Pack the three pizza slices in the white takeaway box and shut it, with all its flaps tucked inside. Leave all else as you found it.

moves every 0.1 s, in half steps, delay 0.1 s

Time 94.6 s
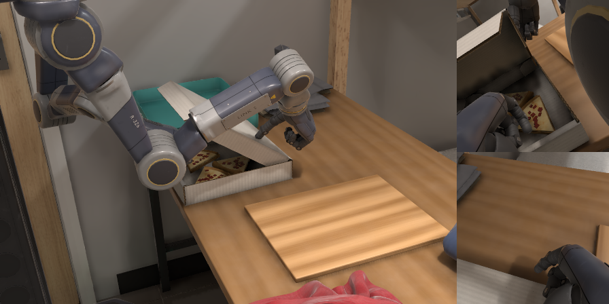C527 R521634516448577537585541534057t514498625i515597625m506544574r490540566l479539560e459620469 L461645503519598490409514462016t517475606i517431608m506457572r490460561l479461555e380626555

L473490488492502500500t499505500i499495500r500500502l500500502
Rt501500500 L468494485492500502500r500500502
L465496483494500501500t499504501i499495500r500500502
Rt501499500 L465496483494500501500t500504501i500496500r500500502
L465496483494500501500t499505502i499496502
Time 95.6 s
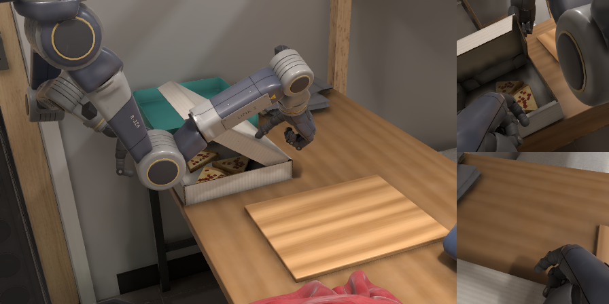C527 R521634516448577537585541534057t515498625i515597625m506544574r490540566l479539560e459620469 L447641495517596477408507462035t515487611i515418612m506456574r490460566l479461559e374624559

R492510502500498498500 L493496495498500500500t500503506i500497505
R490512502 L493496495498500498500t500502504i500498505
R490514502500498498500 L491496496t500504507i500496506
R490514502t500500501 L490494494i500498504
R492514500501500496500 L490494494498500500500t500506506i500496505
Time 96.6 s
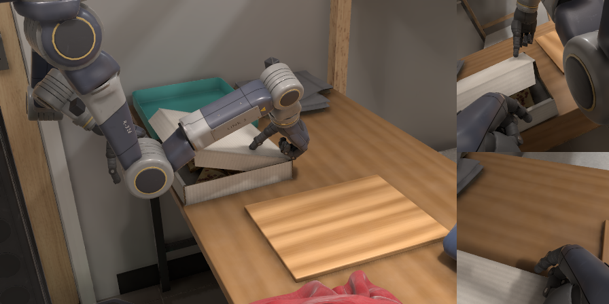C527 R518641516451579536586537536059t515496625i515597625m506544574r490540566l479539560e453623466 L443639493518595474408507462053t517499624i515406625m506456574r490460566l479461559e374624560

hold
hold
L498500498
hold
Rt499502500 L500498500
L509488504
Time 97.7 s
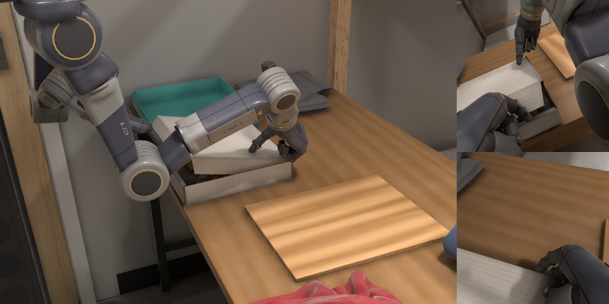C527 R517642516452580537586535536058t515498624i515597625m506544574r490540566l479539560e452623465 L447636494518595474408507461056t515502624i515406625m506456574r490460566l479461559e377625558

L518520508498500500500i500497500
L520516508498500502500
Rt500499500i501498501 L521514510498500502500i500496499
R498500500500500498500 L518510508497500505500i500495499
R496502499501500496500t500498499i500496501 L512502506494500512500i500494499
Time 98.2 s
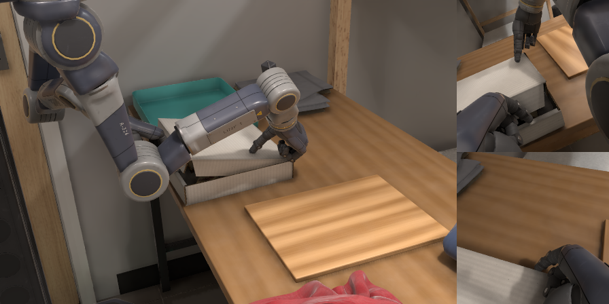C527 R517642516453580537587535536058t515499625i515599625m506544574r490540566l479539560e451623465 L453642496516595473408505462055t515502624i515408626m506456574r490460566l479461559e374624558

R496504499504500491500 L507494503493500516500i500493499
R494506499504500491500i499495501 L505492503493500516500
R494508499504500491500 L502490502495500513500i500493498
R492508500i499495501 L502494502500500500500
R492508500501500496500 L500504500507500484500i500492498
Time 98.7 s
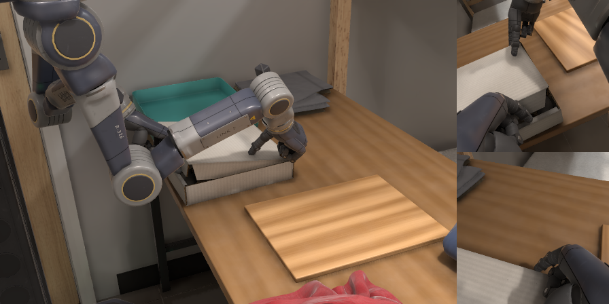C527 R517642516459582540589527537060t516496624i515597625m506544574r490540566l479539560e448624463 L453641497504595468408491462055t515502624i515408626m506456574r490460566l479461559e378625555

R492508500501500496500t499502501 L496512499510498473500i500490498
R492508500501500496500 L496514499511498469500
R494508499t498502501i500495501 L496512499512500471500i500490498
R494508499502500498500i500495500 L498508498509500477500i500490498
Rt499505501i500495501 L500502498505500487500i500490497
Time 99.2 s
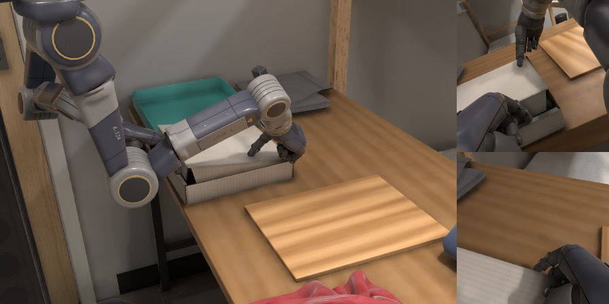C527 R517643516460582541589525537060t516496625i515597626m506544574r490540566l479539560e447625462 L453645497525594477409515462056t515502624i515406626m506456574r490460566l479461559e371623559

R494508499500500498500t499512501i500490501m500500498r500500497l500500498 L500498500i500490497
Rt499519501i500483502m500500497l501500497
R494506501m500500497r500500497
Rt498514501i500486502m500500497r500500497l501501497
R494510501501500496500t497506500i500490501m500500497r500500497 L498496500i500490498
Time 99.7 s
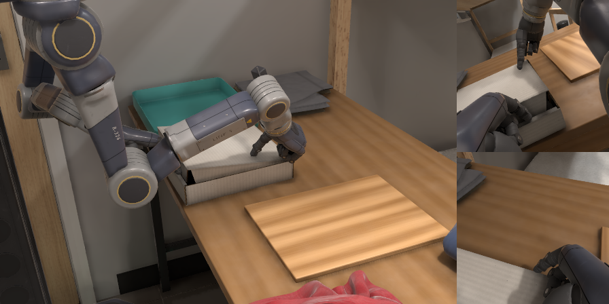C527 R517643516461583541590524537051t518503625i515594626m506544571r490540563l479539557e446625462 L453645496528593478409519462057t515502624i515405625m506456574r490460566l479461559e369622560

R494512501503500493500t497503500i500494501m500500497r500500497l500500498 L493496497
R494512501t497501500i500496500m500500497r500500497l500500498 L487492495498500500500
R494510499501500496500t497500500i500498500m500500497r500501498 L482488494498500502500
R494510499501500496500t497499500i500499500m500500499l500501499 L480478494499500504500i500495499
R494508499501500496500t497499500i500501500m500500501r500501501l500500501 L482470494499500504500i500503501
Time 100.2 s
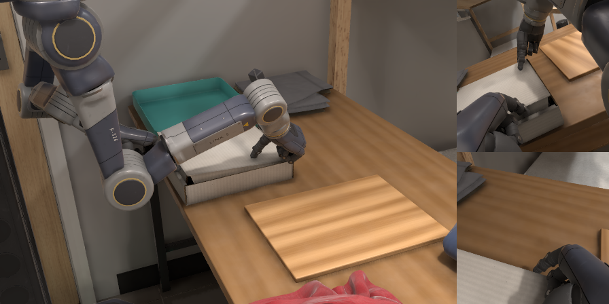C527 R518644516464583542591520537052t518502625i515593626m507544567r490540559l479540554e445626461 L450644496528593478409518462061t515502624i515396624m506456574r490460566l479461559e369622560

R494506499t497498500m500500503r500500502l500500502 L486468493499500504500i500508502
R494504499502498498500m500500503r500500503 L488472494498500502500i500508502
R496504501502498498500m500500503r500500503l501499502 L493484497498500502500
Rt498502499i500496500 L496494499
Rt498505500i500494501m500500499r499500499l501500500 Li500501500
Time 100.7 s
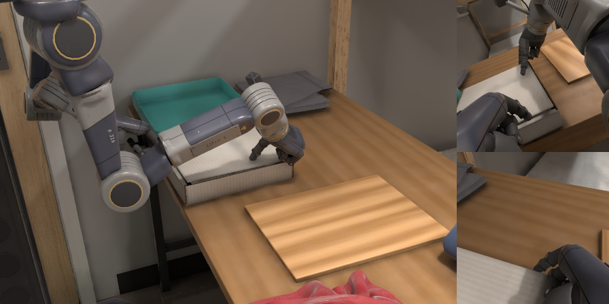C527 R517645516466584543591518538054t518500625i515595626m507544569r490541562l479540556e443626460 L447637494524594476409514462057t515502624i515403626m506456574r490460566l479461559e373624559

Rt498506500i500493501m500500497r499500497l500501498
Rt498505500i500495500
R498500498t498504500i500495500 L504490501504500499500
R500498500t498501500i500498500m500500502r500500502l500499501 L513468505512498497500
R507490503t498495500i500504500m500500505l501498503 L532452515518498496500t500501500i500499500
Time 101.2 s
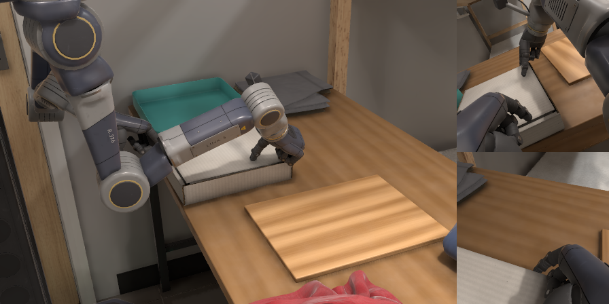C527 R517645516466584543591518538051t517502625i515592625m507544567r490541560l479540554e443626460 L448636495525595479409515462057t515502624i515404626m506456574r490460566l479461559e375624559

R511480504t498493500i500507500m500500506 L557458534519498494500
R510466500500500498500m500500505r500500502l501499503 L574472553519500492500t500502500i500498500
R509450496499500496500i500502500r500500502 L582486561516502490500
R511440487500500490500t500498500i500501500r500500502 L585492565514502489500t500503500i500497500
R515446474500498482500r500500502l500501501 L585494567514502489500i500498500
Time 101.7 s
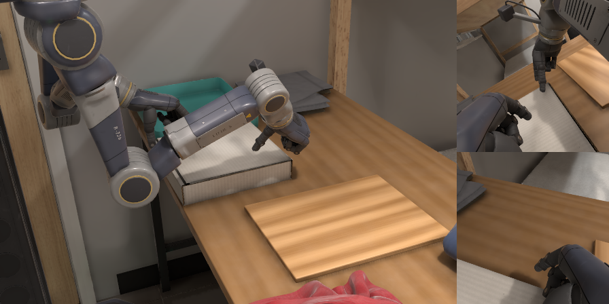C527 R520636516468585542591516538062t515495625i515599626m507544574r490541564l479538558e447625462 L466628507531595494410527465060t515504624i515402626m506456574r490460566l479461559e384626554

R518456463500496473500t500498500i500502500 L584494569513504487500t500503500i500498500
R517466459501496469500 L579494574511504487500
R515470458501496469500t500498500i500502500 L568492581512504489500t500502500i500498499
R515474460501494469500 L556488592510504490500
R517474459501496469500t500498499i500503499 L541484599506504490500t500502500i500498499
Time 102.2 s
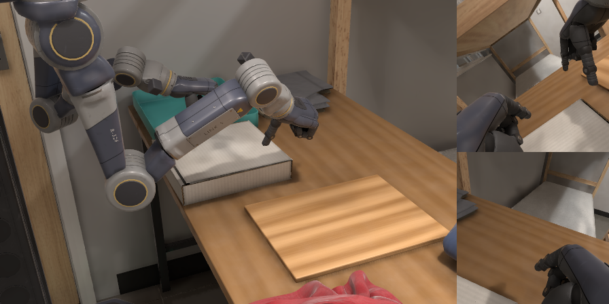C527 R526626506489590542591492541066t515492624i515601625m506544574r490541565l479539559e446625460 L488626528540592504412539472066t515509624i515400626m506456574r490460566l479461559e382626551

R515474460501496469500 L529482606502504491500i500496499
R515474460501496469500t500498500i500502500 L519482609502504491500t500502499i500494498
R515476460499496469500 L515482609502506491500t500501500
R515476460499496469500t500498500i500501500 L513480608503506493500t500502500i500496499
R515478460501496469500 L513480608503504493500
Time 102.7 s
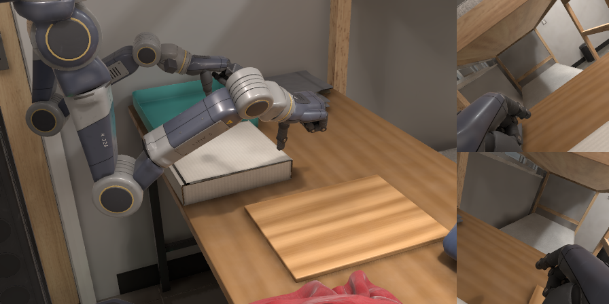C527 R532619495514589542583466545068t515490624i515603625m506544574r490541565l479539559e442626457 L495621558546589504414546477068t515511623i515399625m506456574r490460566l479461559e380626546

R514478464502496473500t500498499i500503499 L513482600503504493500t500501500i500496499
R510482471499498480500t500499500 L510486580501504494500
R506488482499498486500 L506490554501504496500
R502494491 L501496524
R499498496502500498500
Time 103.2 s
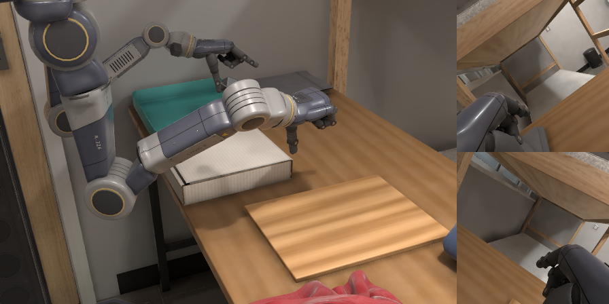C527 R536615487530585543573450547072t515488623i515606624m506544574r490541565l479539559e439627455 L498617579551586504416550481071t515512623i515396624m506456574r490460566l479461559e390627547

hold
R498500500
L498498498
hold
hold
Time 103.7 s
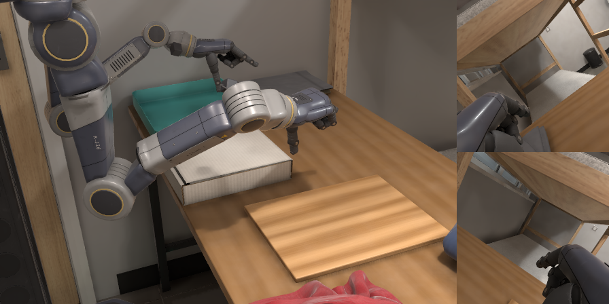C527 R536615487531585544573450547072t515488623i515606624m506544574r490541565l479539559e439627455 L498617579551586504416550481071t515512623i515396624m506456574r490460566l479461559e390627547

hold
hold
hold
hold
hold
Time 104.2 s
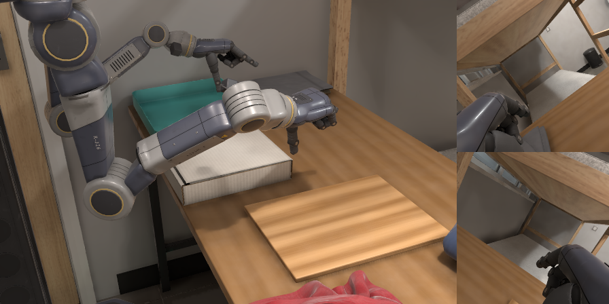C527 R536615487530585544573450547072t515488623i515606624m506544574r490541565l479539559e439627455 L498617579551586504416550481071t515512623i515396624m506456574r490460566l479461559e390627547

done
